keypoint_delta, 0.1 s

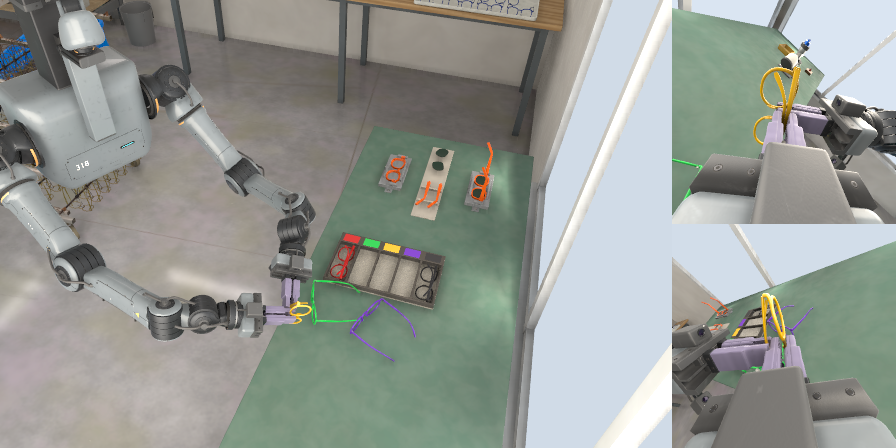R -94 1104 827, 93 30 21, 11 32 -94, 9. L -94 1095 854, 0 29 -96, -91 -39 -12, 9. Base. Camera 1262, 1 69 72, 100 -2 0

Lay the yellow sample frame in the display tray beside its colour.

R487496497498497508500503490 L500501500505501501497498500 B500500500
